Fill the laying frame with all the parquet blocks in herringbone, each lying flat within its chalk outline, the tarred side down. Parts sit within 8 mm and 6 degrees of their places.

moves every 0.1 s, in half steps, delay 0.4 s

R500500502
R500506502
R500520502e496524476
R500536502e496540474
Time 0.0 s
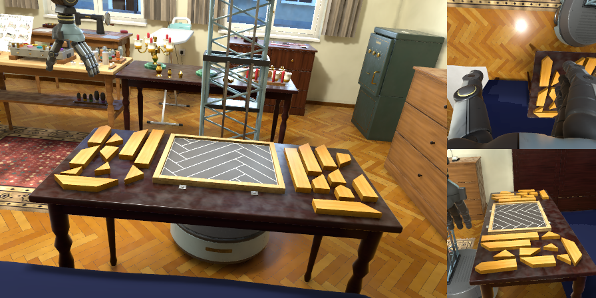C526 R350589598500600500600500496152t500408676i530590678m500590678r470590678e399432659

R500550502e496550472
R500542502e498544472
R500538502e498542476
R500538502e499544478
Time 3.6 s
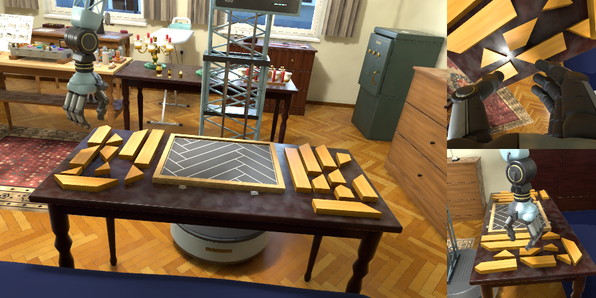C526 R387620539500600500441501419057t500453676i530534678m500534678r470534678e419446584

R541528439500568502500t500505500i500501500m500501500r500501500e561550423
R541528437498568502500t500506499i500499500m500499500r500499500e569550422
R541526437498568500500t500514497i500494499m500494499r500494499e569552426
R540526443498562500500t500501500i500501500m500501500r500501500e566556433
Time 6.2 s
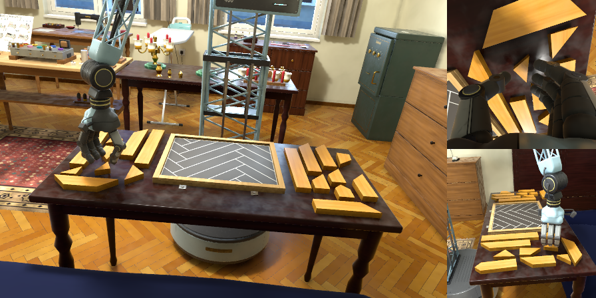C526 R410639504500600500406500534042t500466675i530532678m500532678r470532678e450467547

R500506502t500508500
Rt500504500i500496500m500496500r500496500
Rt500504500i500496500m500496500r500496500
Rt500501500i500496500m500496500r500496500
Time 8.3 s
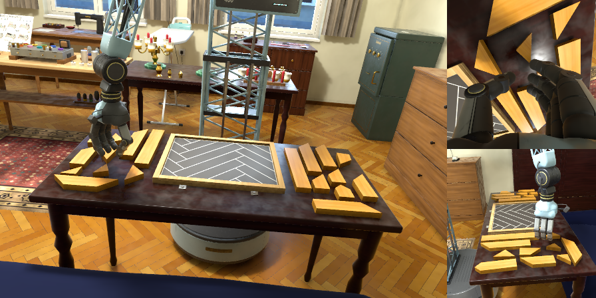C526 R416634510498600501410498542023t500476675i530523678m500523678r470523678e453458545

R473504458498490498500
R480506465498492498500r500504500
R489506483500494498500
hold
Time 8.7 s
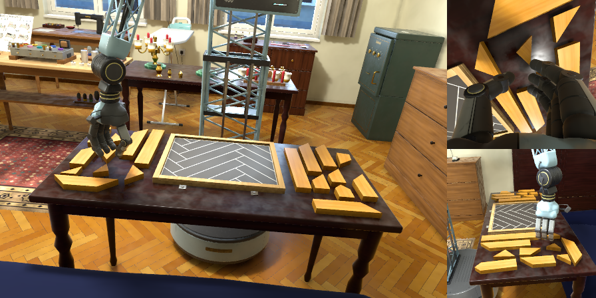C526 R415633507499600501409498541029t500473675i530525678m500525678r470526678e453459545

hold
R501522504
R500546502498500500500
R500558502
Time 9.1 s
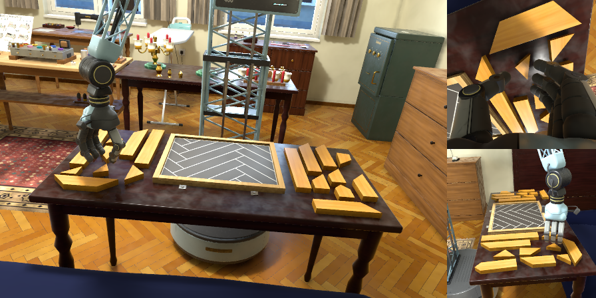C526 R411634500500600501406500535043t500466676i530532678m500532678r470532678e453464545

R498550502
R501538504
R501524504t500501500i500499500m500499500r500499500
R500512500t500505500i500495500m500495500r500495500
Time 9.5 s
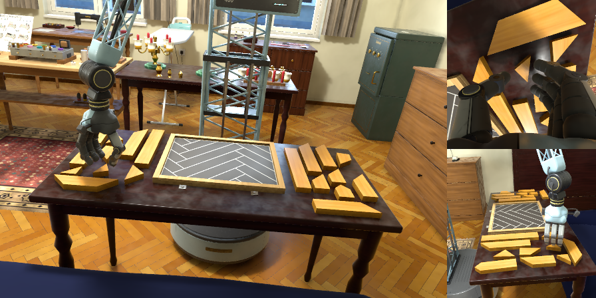C526 R411639500500600500406500534044t500465676i530532678m500532678r470532678e452469545

Rt500508500i500492500m500492500
Rt500504500i500495500m500496500
Rt500504500i500495500m500495500r500496500
Rt500499500i500501500m500501500r500495500
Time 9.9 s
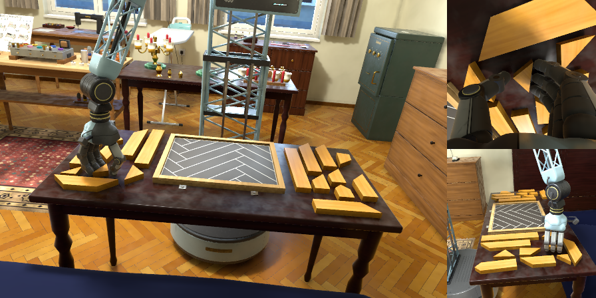C526 R410648499500600500406500534043t500466676i530532678m500532678r470532678e451477545

Rt500501500i500499500m500501500r500501500
Rt500504499i500498500m500499500r500500499
Rt500508498i500496499m500496499r500499499
R501500504t500511497i500495499m500495499r500495499
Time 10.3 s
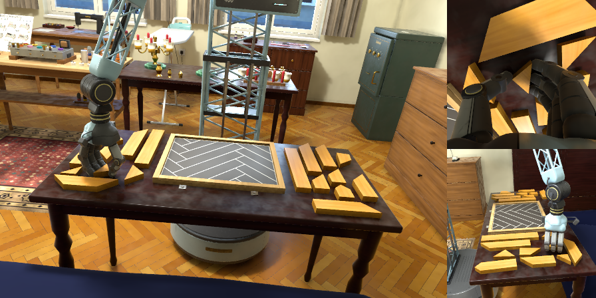C526 R411648499500600500406500534034t500470676i530526678m500527678r470527678e451477545

R501486504t500509497
R501468506i500494499m500495499
R508446511500504500500m500494499r500495499
R518436522500508502500t500508498
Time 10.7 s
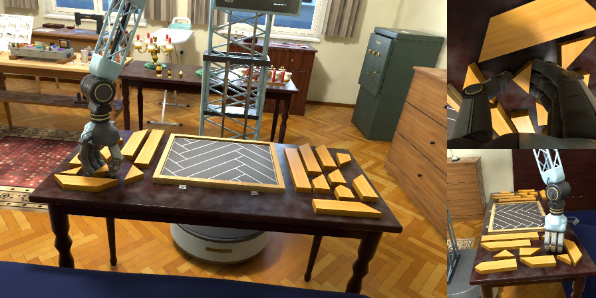C526 R410648499500600500406500535033t500471676i530526678m500527678r470527678e451477545

R535440541500518502500
R554452562503528504500
R572468584505538505500
R584480594505546505500
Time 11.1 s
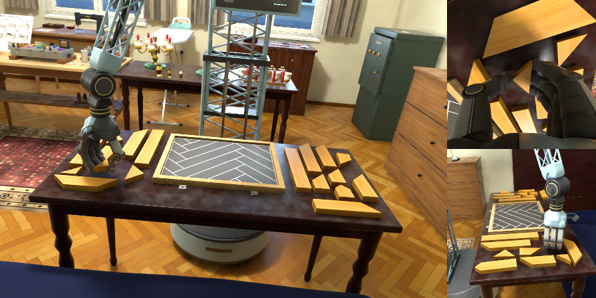C526 R411641500500600500407500536032t500471675i530526678m500526678r470527678e452470545

R589490599507548505500
R587494600507548505500
R589498599507548505500
R589502599507548503500
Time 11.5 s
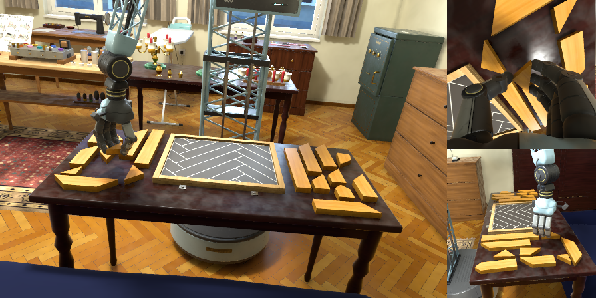C526 R425630515496600502418496556032t500471675i530526678m500526678r470526678e460450543

R587508602509550503500
R587512600509550503500
R589516599508548501500
R587518600508546501500
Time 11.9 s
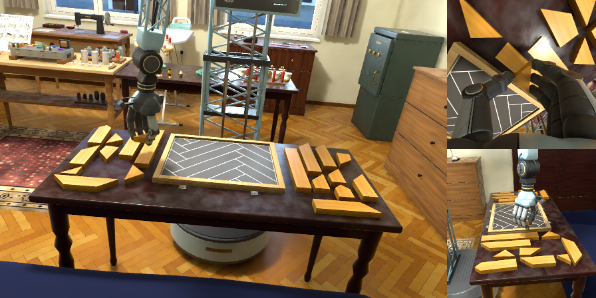C526 R444629535494600507443491582032t500471675i530525678m500526678r470526678e467445541

R578520595508542501500
R570520584508538499500e500538490
R555516566506528499500e506534489
R538512547504518497500
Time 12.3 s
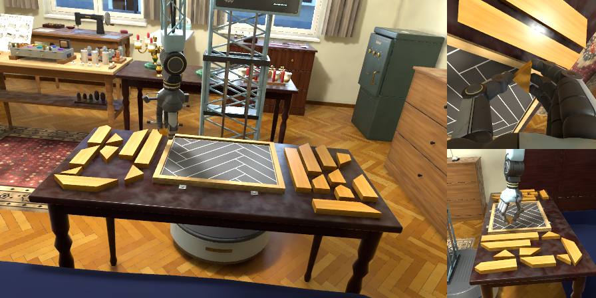C526 R463631556496599514476485596032t500471675i530525678m500526678r470526678e463447542

R518508525
hold
R501502506
hold
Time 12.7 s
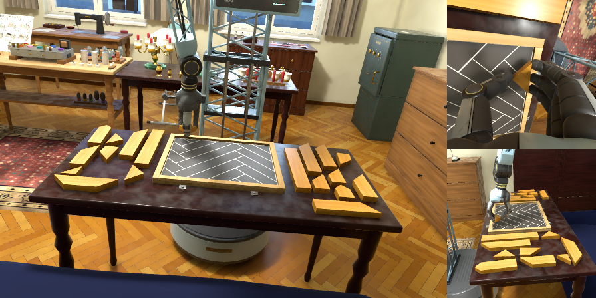C526 R475634570499598519499481598032t500471675i530525678m500526678r470526678e457452544

hold
hold
R501502506
R499504508
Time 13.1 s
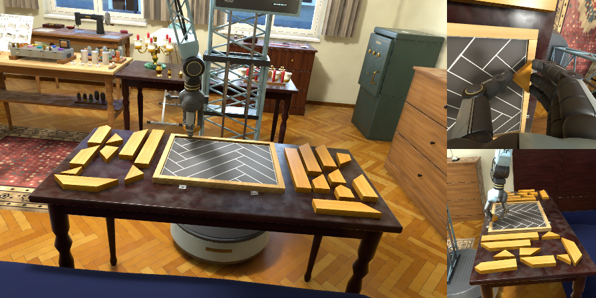C526 R478635573501598519502481598032t500471675i530525678m500526678r470526678e454454546

R499504508
hold
hold
R502518502502502502500
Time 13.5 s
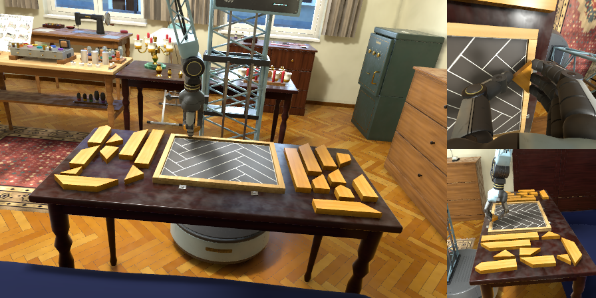C526 R478635573501598519502481598032t500471675i530525678m500526678r470526678e454454546

R502532498
R502538498500502500500
R501534504t500507498i500496498m500496498r500497499
R497524509t500502500i500499500m500499500r500499500
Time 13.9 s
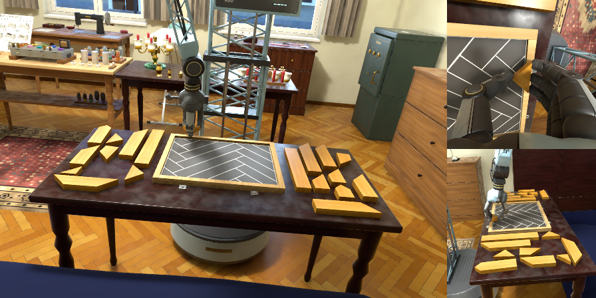C526 R478636573501598520503480598032t500471675i530525678m500526678r470526678e455456545

R499516508t500499500i500501500m500501500r500501500
R501510508
Rt500499500i500501500m500501500r500501500
Ri500501500m500501500r500501500
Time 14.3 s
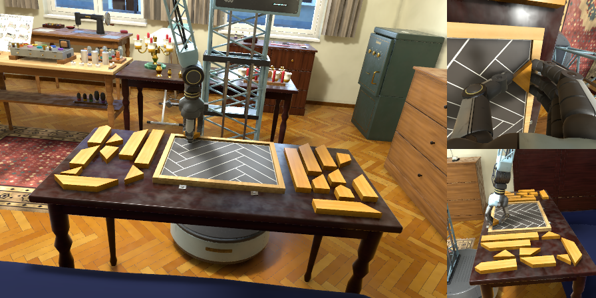C526 R478642572501598520504480598032t500471675i530526678m500526678r470526678e454461544

Rt500496500i500503500m500503500r500503500
Rt500495500
hold
Rt500495501
